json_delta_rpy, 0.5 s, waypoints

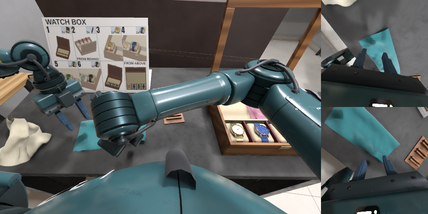R 297 123 74, 33 16 -93, 85 -47 23, 46. L 333 296 77, -17 -16 -97, 88 -46 -8, 45. Base. Head 6 49. Camera 107 8 435, 66 7 -75, 10 -100 0

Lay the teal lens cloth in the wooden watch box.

{"right": {"position": {"x": -4.1, "y": 26.7, "z": -2.8}, "rotation": {"roll": 4.1, "pitch": 2.7, "yaw": -18.7}, "grip": 0.54}, "left": {"position": {"x": 34.3, "y": -23.8, "z": -2.6}, "rotation": {"roll": -1.9, "pitch": 0.9, "yaw": -20.2}, "grip": 0.54}, "head": {"pan": 0.1, "tilt": 0.0}}
